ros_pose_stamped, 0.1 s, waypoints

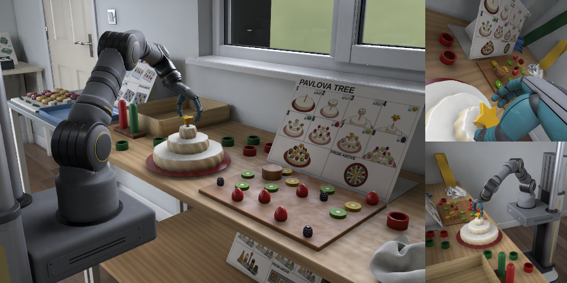R 511 198 157, 0 0 -100, 31 -95 0, 48, tips 13 8 104, 18 69 105, 3 69 105. Base. Camera -300 -832 515, 63 71 -32, 75 -66 -1
pose: {position: {x: 0.5112, y: 0.1980, z: 0.1572}, orientation: {x: -0.987, y: -0.158, z: 0.000, w: 0.000}}
gripper: {position: 0.0477}
thumb: {thumb_x: 0.0133, thumb_y: 0.0085, thumb_z: 0.1044}
index: {index_x: 0.0185, index_y: 0.0688, index_z: 0.1050}
middle: {middle_x: 0.0027, middle_y: 0.0687, middle_z: 0.1050}
base: {forward: 0.0000, left: 0.0000, turn_left: 0.000}

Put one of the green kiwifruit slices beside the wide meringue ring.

pose: {position: {x: 0.5113, y: 0.1982, z: 0.1570}, orientation: {x: -0.987, y: -0.159, z: -0.001, w: -0.001}}
gripper: {position: 0.0436}
thumb: {thumb_x: 0.0132, thumb_y: 0.0106, thumb_z: 0.1045}
index: {index_x: 0.0180, index_y: 0.0678, index_z: 0.1050}
middle: {middle_x: 0.0029, middle_y: 0.0688, middle_z: 0.1046}
base: {forward: 0.0002, left: 0.0000, turn_left: 0.000}
